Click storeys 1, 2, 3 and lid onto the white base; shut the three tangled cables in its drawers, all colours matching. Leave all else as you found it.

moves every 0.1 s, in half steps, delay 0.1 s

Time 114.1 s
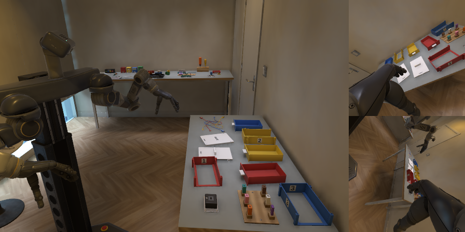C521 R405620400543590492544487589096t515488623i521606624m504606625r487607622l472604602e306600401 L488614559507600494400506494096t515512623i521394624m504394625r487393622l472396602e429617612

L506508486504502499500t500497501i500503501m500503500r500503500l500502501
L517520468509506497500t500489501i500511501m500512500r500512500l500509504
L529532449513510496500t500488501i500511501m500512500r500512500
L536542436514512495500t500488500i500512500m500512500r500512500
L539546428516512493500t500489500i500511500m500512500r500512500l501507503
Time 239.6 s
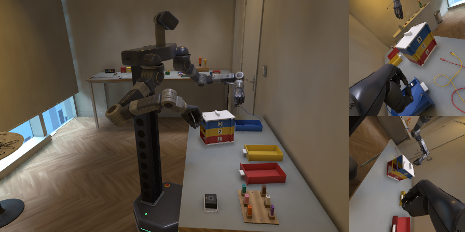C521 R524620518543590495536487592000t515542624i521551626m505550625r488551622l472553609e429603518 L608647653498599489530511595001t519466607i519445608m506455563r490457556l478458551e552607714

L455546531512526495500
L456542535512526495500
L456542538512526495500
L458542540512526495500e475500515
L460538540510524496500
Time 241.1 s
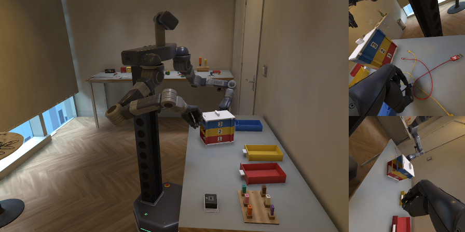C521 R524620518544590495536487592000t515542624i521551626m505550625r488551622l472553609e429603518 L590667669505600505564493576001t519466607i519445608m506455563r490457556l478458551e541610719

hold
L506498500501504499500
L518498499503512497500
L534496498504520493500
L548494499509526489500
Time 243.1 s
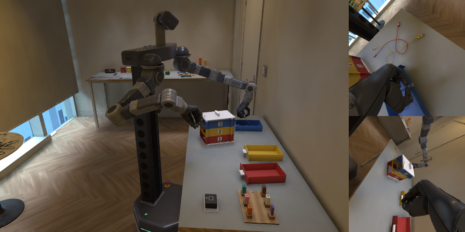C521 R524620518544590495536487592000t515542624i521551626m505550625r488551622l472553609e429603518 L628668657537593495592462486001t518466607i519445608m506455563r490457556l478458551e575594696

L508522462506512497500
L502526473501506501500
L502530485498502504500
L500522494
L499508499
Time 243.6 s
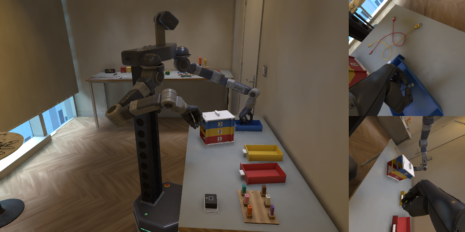C521 R524620518544590495536487592000t515542624i521551626m505550625r488551622l472553609e429603518 L631675647538592493589462475001t518466607i519445608m506455563r490457556l478458551e579596685

hold
hold
Lt499492495i501507496
Lt500496498i501504498
Lt500501500i500500499
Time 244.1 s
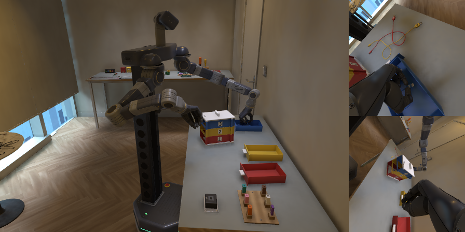C521 R524620518544590495536487592000t515542624i521551626m505550625r488551622l472553609e429603518 L631676647537593493589462475001t517466607i519445609m506455563r490457556l478458551e579597684

Lt501502500i500499500
Lt501503500i500497500
Lt500506500i499492500m500501502r500501501l500501501
Li499490500m500501505r500500503
Lt499503500m500500506r500501504l500501504
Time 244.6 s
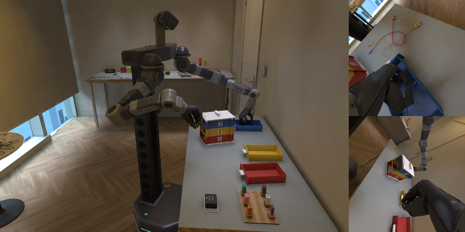C521 R524620518544590495536487592000t515542624i521551626m505550625r488551622l472553609e429603518 L631676647537593493589462475006t518470607i518442608m506455563r490457556l478458551e579597684

Li499496500m500500506r500503504l501501503
Lm500500506r500502506l501501506
Lm500501505r500500504
Lr500499504l500501504
Lm500500502r500500502l500500502
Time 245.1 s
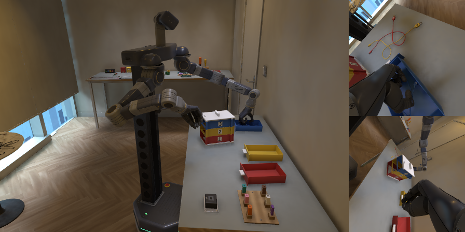C521 R524620518544590495536487592000t515542624i521551626m505550625r488551622l472553609e429603518 L631676647537593493589462475013t517473607i517434608m506456572r490460563l479460557e579597684

L499486501
L499468501r500501501
L496456501
L493454501499498501500e507478513
L492460500497488506500
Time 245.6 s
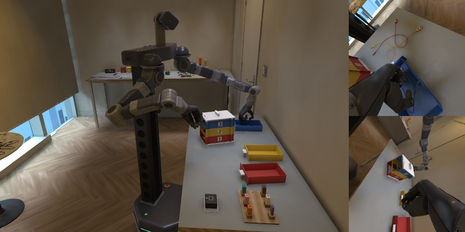C521 R524620518544590495536487592000t515542624i521551626m505550625r488551622l472553609e429603518 L631669646537593493589462475013t517473607i517434608m506456574r490460566l479461559e579595686

L492470497498478510500
L492476497498472513500
L490478495495468513500
L487478495495468513500
L486478497497468514500
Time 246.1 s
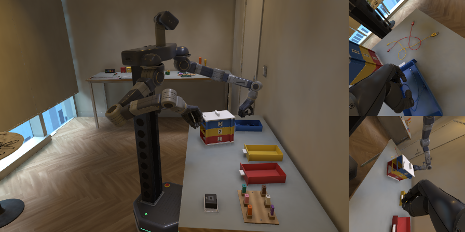C521 R524620518543590495536487592000t515542624i521551626m505550625r488551622l472553609e429603518 L628662645529596498596471498013t517473607i517434608m506456574r490460566l479461559e580592686

L486476497497468514500
L486478497495468513500
L487478498495468513500
L486478497495468515500e498498504
L489478497495466515500e497498506
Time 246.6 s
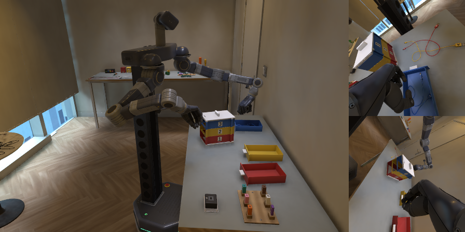C521 R524620518544590495536487592000t515542624i521551626m505550625r488551622l472553609e429603518 L625656644517599501595483526013t517473607i517434608m506456574r490460566l479461559e580592687

L489478497495466513500e497498511
L486478497495470513500e495502513
L487480498497472511500
L489484500498476510500
L492488500498484507500
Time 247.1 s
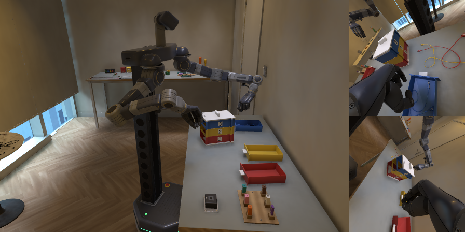C521 R524620518544590495536487592000t515542624i521551626m505550625r488551622l472553609e429603518 L621650643503600501583497556013t517473607i517434608m506456574r490460566l479461559e578593691

L496492498498490504500
L497496500499496501500
hold
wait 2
L499500501t501503504i499495506m500500505r500500502
Lt501514514i498483515m499498522r499501515l501503507
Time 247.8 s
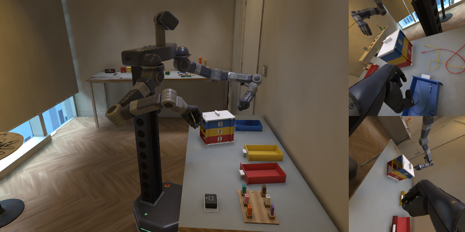C521 R524620518544590495536487592000t515542624i521551626m505550625r488551622l472553609e429603518 L620649643500600500579500561013t517473607i517434608m506456574r490460566l479461559e577594692

Lt499528517i500470516m497475543r498490540l501499528
Lt499532512i504470509m498443544r496456553l497473547
Lt499525503i505482502m499441527r498440540l492444539
Lt498513499i504490499m500465508r499445515l492442517
Lt498506498m500485500l496460496
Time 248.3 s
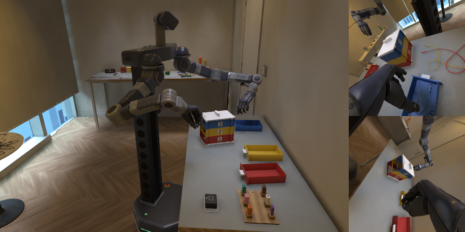C521 R524620518544590495536487592000t515542624i521551626m505550625r488551622l472553609e429603518 L620649643500600500579500561078t517503625i518401625m503420624r487438617l477451600e577594692

Lr500487498l500483493
Lr500495499l501492496
L497500503499498499500t500492502i500506501m500506500r500506500l500506503
L497500508494494497500t500484502i500512501m500511500r500512500l500511505
L497502517490488493500t500484501m500511500r500512500l500510504
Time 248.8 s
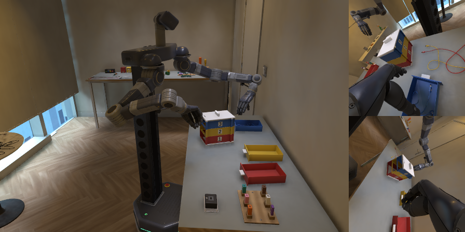C521 R524620518544590495536487592000t515542624i521551626m505550625r488551622l472553609e429603518 L620649643500600500579500562096t515511623i521398625m504395626r487395622l473400605e577594692

L495504524486484491500t500489500i501506499m500511500r500511500l500511502
L495504527482480489500t500491500i501506499m500511500r500511500l500513501
L495504530479476487500t500488500i500509500m500512500r500511500l500512500
L495506530481476485500t500488500i500510500m500512500r500512500l500510500
L493508528481476485500t500490500i500510500m500512500r500512500l500504500
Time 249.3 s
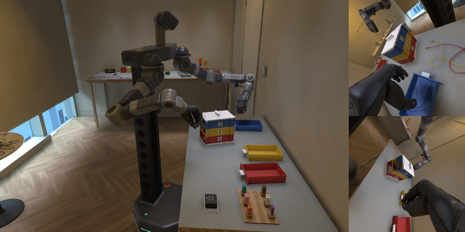C521 R524620518544590495536487592000t515542624i521551626m505550625r488551622l472553609e429603518 L620650648509599488569502572065t515492625i521411626m504412626r487413622l472419610e566601704

L493510525479476487500t500492500i500510500m500511500r500510500l500503500
L494512522479476487500t500498500i500506500m500506500e440536523
L495516521481478488500t500497500i500507500m500504500
L495524521485482490500t500496499i500503499m500502499
L496530520490488493500t500499500i500503500m500501500
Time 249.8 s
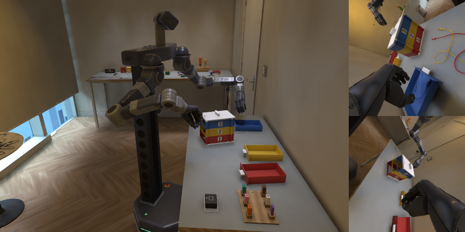C521 R524620518544590495536487592000t515542624i521551626m505550625r488551622l472553609e429603518 L619653655528592473549510586037t515480625i521426626m504428626r487428622l472427609e549612711

L498532513496494496500t500499500i500501500
L498528507
L497516503
hold
L499500501
